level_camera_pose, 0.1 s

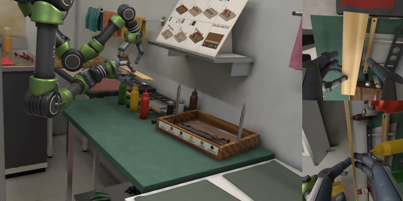R -58 336 1570, 83 17 52, -16 98 -6, 0, tips 0 -8 144, 12 9 146, -12 9 146. L -81 294 1666, -13 99 -8, 84 15 52, 67, tips 0 43 145, 12 -42 146, -12 -42 146. Base. Camera 532, 3 28 96, 100 -10 0
R486584642583517552484598494000t500500500i500500500m500500500 L480574666487599492584515552067t500500500i500500500m500500500 B500500500

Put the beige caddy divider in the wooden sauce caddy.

R487584635580532550473595483000t500519490i500483492m500482491 L484574672494600496584507554060t500495500i500504500m500503500
